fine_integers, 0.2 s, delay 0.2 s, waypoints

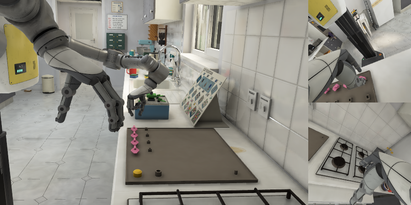R 547 -526 303, 0 0 -100, 98 -18 0, 104, tips 9 -10 133, 25 112 135, 6 113 135, -11 113 131. L 542 218 90, 0 0 -100, 91 40 0, 11, tips 15 -31 134, 16 -69 135, 7 -47 81, -11 -43 72. Base. Camera 712 -1042 479, -6 97 -25, 100 7 3
54721,-52602,30253,24084,20144,26,10370,876,-1001,13306,2486,11227,13491,649,11269,13534,-1137,11310,13134,54163,21825,8967,-17133,-26327,37,1130,1528,-3086,13448,1642,-6946,13506,681,-4725,8069,-1078,-4344,7158,0,0,0

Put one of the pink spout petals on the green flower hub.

54701,-52542,30249,24109,20181,-68,10370,877,-993,13308,2491,11222,13493,654,11266,13535,-1140,11305,13136,53851,19971,7499,-19885,-24290,32,1135,1514,-3066,13391,1565,-7005,13529,655,-4666,8018,-1077,-4343,7224,-44,44,-2
